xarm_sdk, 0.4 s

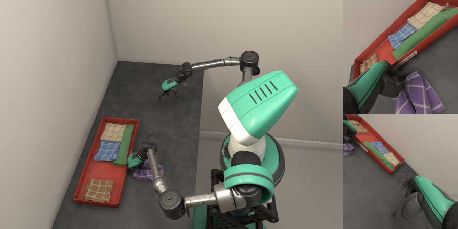R 420 -423 1020, 0 1 -100, 98 17 0, 47, tips 15 4 124, 15 89 125, 6 43 74, -10 40 66, -21 39 59. L 530 -35 876, -17 0 -98, -98 1 17, 0, tips 13 -40 123, 17 -55 124, 7 -45 66, -10 -42 58, -22 -41 52. Base. Camera 254 805 2229, 8 -67 -74, -99 -12 0
right.set_servo_cartesian([420.4, -422.9, 1020.0, 179.9, -0.5, 100.0])
right.set_gripper_position(413)
right.move_thumb(15.1, 4.5, 124.4)
right.move_index(14.8, 88.9, 125.3)
right.move_middle(6.5, 43.3, 74.4)
right.move_ring(-9.8, 40.1, 66.1)
right.move_little(-21.1, 39.2, 59.3)
left.set_servo_cartesian([529.8, -35.1, 876.1, 170.0, -0.1, -90.5])
left.set_gripper_position(0)
left.move_thumb(12.7, -40.1, 122.6)
left.move_index(17.2, -54.9, 124.3)
left.move_middle(6.6, -44.7, 65.7)
left.move_ring(-9.8, -41.7, 57.8)
left.move_little(-21.7, -41.0, 52.3)
base.move(0.0, 0.0, 0.0)

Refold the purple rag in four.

right.set_servo_cartesian([420.3, -422.8, 1020.1, 179.9, -0.5, 100.0])
right.set_gripper_position(415)
right.move_thumb(15.1, 4.7, 124.3)
right.move_index(14.8, 89.1, 125.2)
right.move_middle(6.4, 42.9, 73.6)
right.move_ring(-9.9, 40.1, 65.6)
right.move_little(-20.9, 39.2, 59.3)
left.set_servo_cartesian([529.6, -35.0, 876.3, 172.7, -0.1, -90.5])
left.set_gripper_position(82)
left.move_thumb(14.6, -30.3, 124.2)
left.move_index(15.0, -62.7, 125.1)
left.move_middle(5.8, -44.2, 73.5)
left.move_ring(-9.7, -40.5, 64.9)
left.move_little(-20.7, -39.0, 59.3)
base.move(-0.1, 0.0, 0.0)
